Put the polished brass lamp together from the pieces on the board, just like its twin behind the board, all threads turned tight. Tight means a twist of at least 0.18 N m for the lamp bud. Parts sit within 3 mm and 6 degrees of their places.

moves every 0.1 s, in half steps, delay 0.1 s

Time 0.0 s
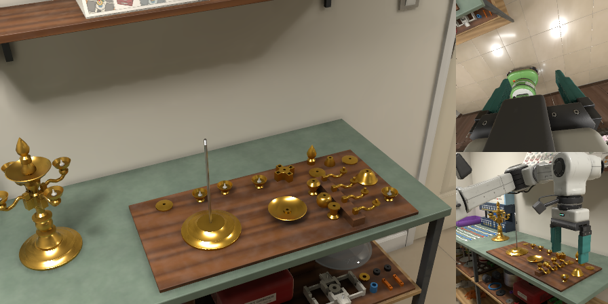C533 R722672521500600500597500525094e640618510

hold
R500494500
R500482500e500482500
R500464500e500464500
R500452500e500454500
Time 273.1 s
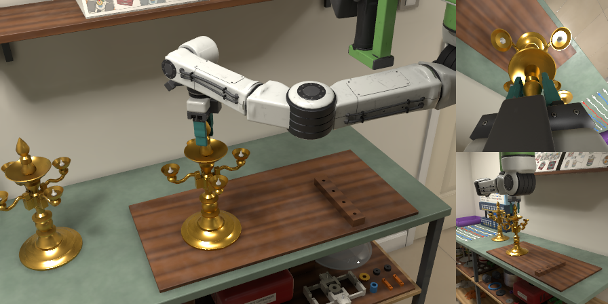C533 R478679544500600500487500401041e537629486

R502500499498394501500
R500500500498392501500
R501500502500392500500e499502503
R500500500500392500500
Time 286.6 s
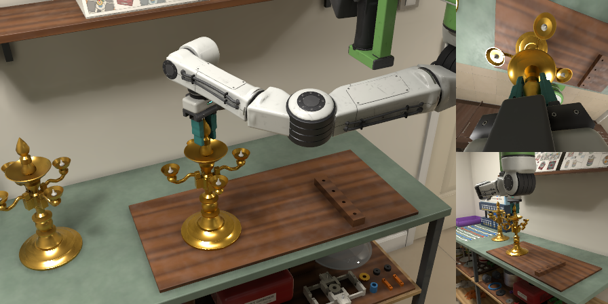C533 R479680544500600500581500559032e537632486

R501498502500608500500e499488498
R501498502500608500500
R501498502500608500500
R501498502500608500500
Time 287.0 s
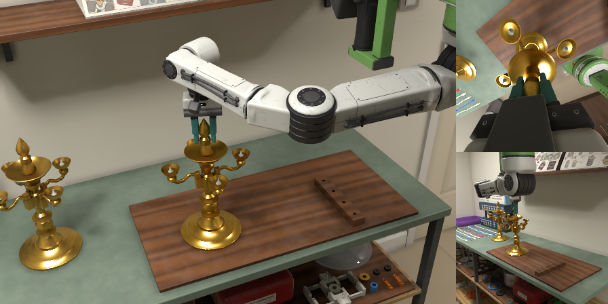C533 R479680544500600500599500484032e537631486

R501498502500608500500e501490497
R501498502500608500500
R501498502500608500500
R501498502500608500500e500494500
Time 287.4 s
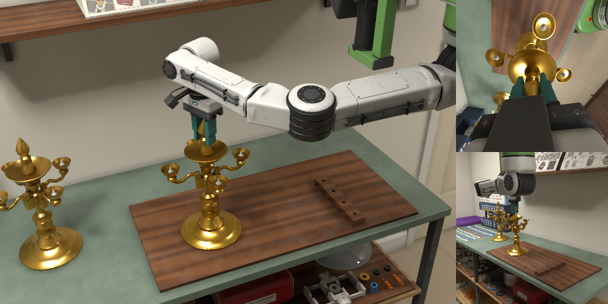C533 R479680544500600500558500418032e537629486

R501498502500608500500
R502498499500608500500
R502498499500592500500e498494501
R502498499500552500500
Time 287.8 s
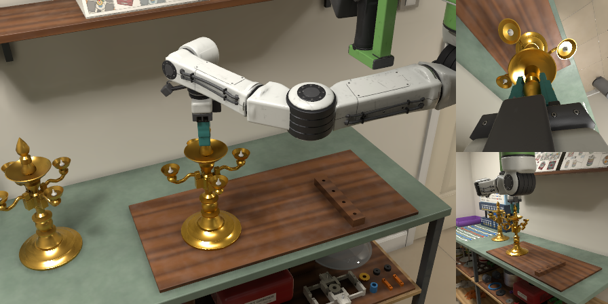C533 R478680544500600500484500401032e537628486

hold
R502498499500502500500
hold
R502498499500500500510
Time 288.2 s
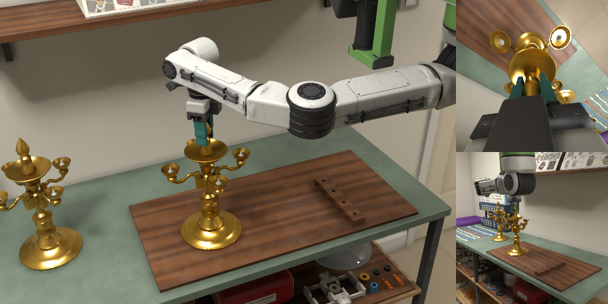C533 R479680544500600500469500405032e537628486

R502498499500498500508
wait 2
R502498499500500500500
hold
R500500500500496500500
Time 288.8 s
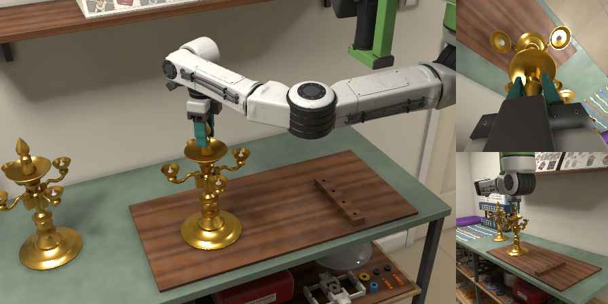C533 R479680544500600500469500405040e537628486

R500500500500464500500
R500500500500422500500
R500498500500398500500e500500500
R500500500500392500500
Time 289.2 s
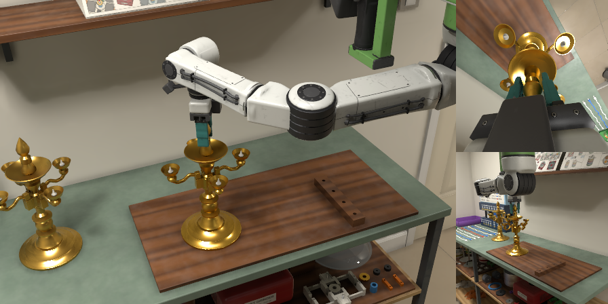C533 R479680544500600500506500400040e537629486

R500500500500392500500
R500500500500392500500e499504503
R502500499500392500500
R502498499500392500500
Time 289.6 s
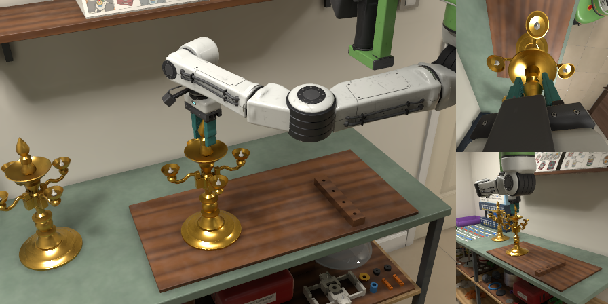C533 R478680544500600500576500434040e537630486

R502500499500392500500e500504500
R500498500500394500500
R500498500500394500500
R500500500500392500500e499502503
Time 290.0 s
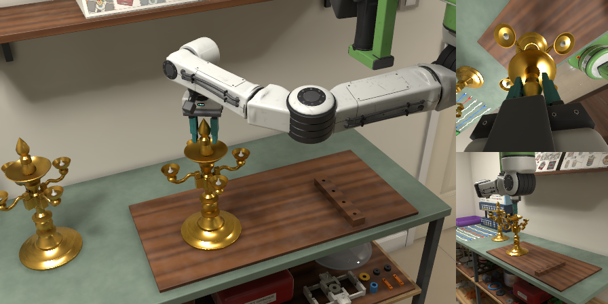C533 R479680544500600500600500507040e537631486

R501500502499392498500
R500498500500392500500
R500500500500392500500
R501500497500392500500e502510499
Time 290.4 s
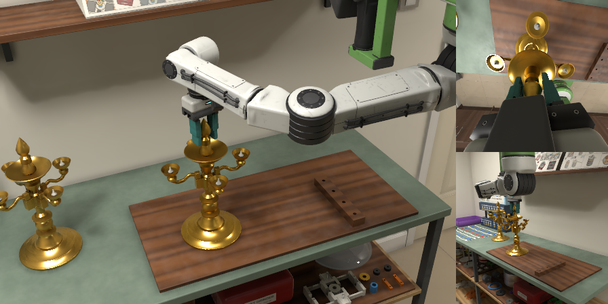C533 R479680544500600500565500576040e537633487

R502498499500392500500
R500498500500392500500e502504499
R501500502500392500500
R500500500500392500500
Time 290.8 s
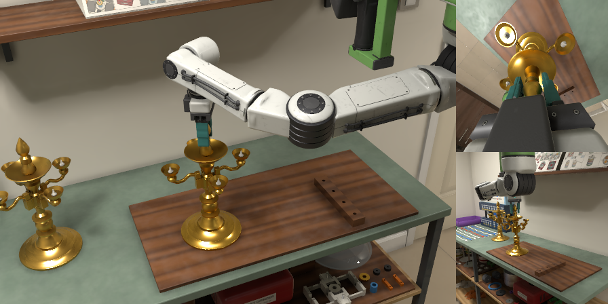C533 R479680544500600500491500600040e537634487

R500500500500392500500e503512501
R500500500500392500500
R500498500500392500500e501506502
R500500500500394500500
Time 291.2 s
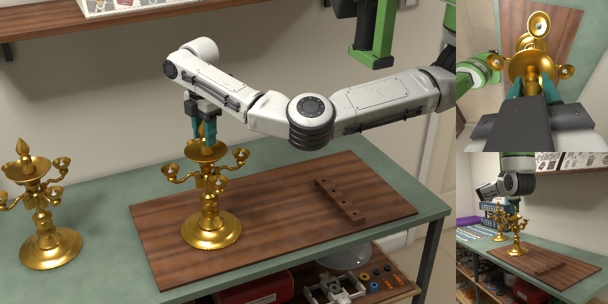C533 R479680544500600500423500563040e537636488

R502498499500394500500
R503500501500392500500e503512501
R500500500500392500500
R500500500500394500500
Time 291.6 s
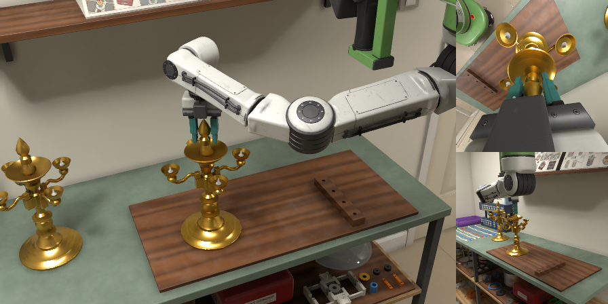C533 R479680544500600500401500490040e537639489

R500500500500428500500
R500498500500470500500
hold
hold
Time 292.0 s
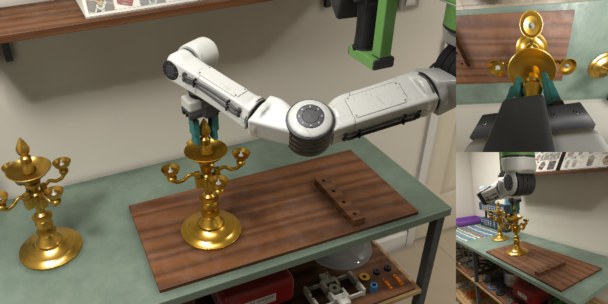C533 R479680544501600500414501449040e538641490

R502500499500500500460
hold
hold
hold
hold
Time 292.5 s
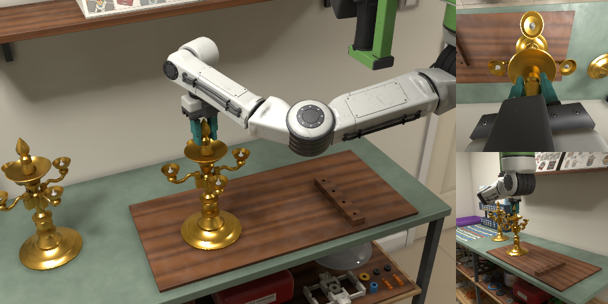C533 R479680544501600500414501449033e538641489

hold
R500498500500504500500
R500500500500536500500e498488496
R500500500501578502500
R500500500501602502500
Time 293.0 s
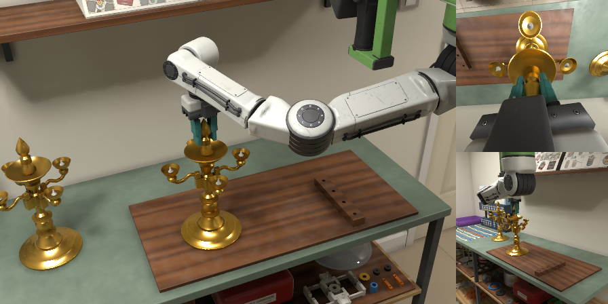C533 R479680544501600500406501466033e537639489

R500500500498608501500e498484496
R500500500498608501500
R500500500501608502500
R500500500501608502500
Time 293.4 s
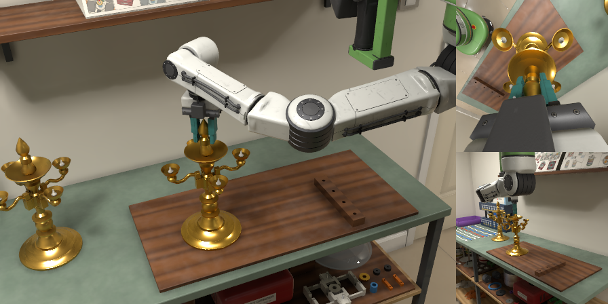C533 R479680544500600500409501542033e537637488

R500500500500608500500e500490496
R500500500500606500500
R500500500500606500500e500490496
R500500500500608500500
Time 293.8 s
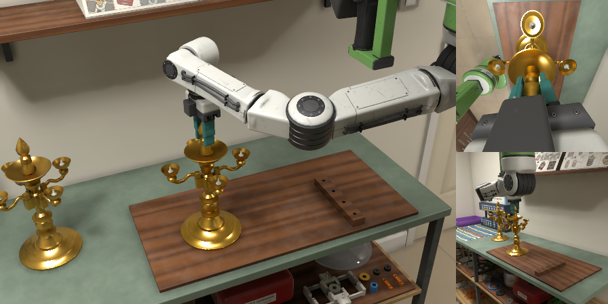C533 R479680544500600500466500594033e537635487

R500500500502608499500e500490496
R500500500502608499500
R500500500500608500500
R500500500500608500500e499490498
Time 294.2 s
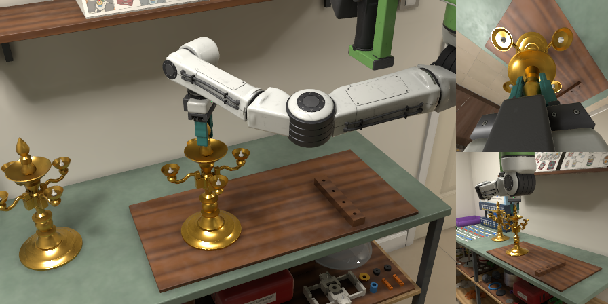C533 R479680544500600500543500590033e537633487

R500500500500608500500
R500500500500608500500
R500500500500608500500e499492498
R500500500500608500500
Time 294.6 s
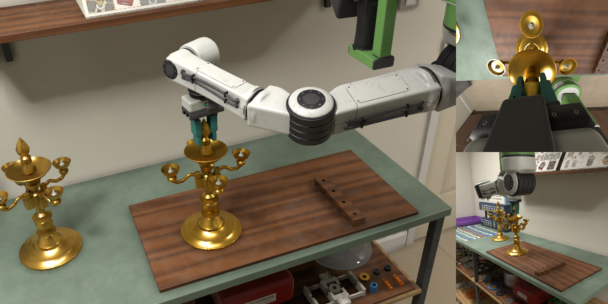C533 R479680544500600500595500533033e537631486

R500500500500608500500
R500500500500608500500e498492501
R500500500500608500500
R500500500500608500500
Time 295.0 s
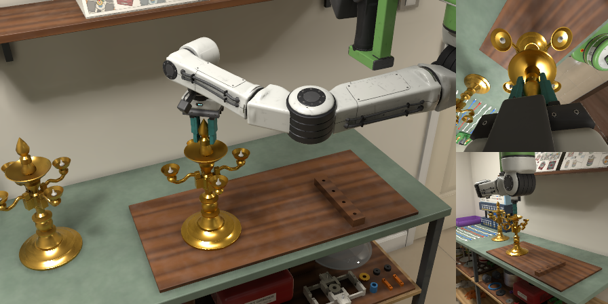C533 R479680544500600500590500456033e537630486

R500500500500606500500e498492501
R500500500500586500500
R500500500500558500500
R500500500500492500500
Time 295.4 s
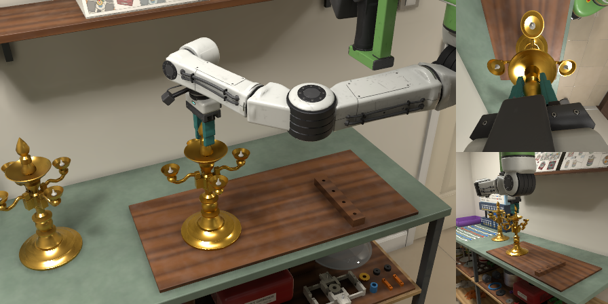C533 R479680544500600500543500410033e537629486

hold
hold
hold
hold
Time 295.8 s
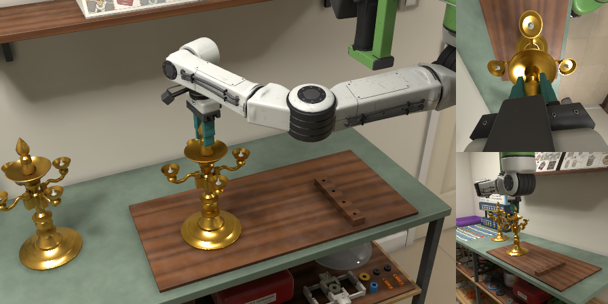C533 R479680544500600500550500413033e537630486

R500500500500522500500
R500500500500542500500
R500500500500536500500
hold
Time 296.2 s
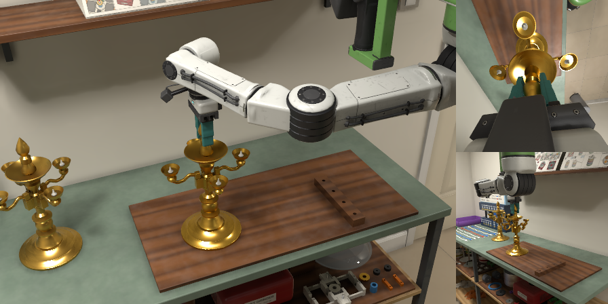C533 R479680544500600500533500405033e537630486

hold
hold
R500500500500502500511
hold
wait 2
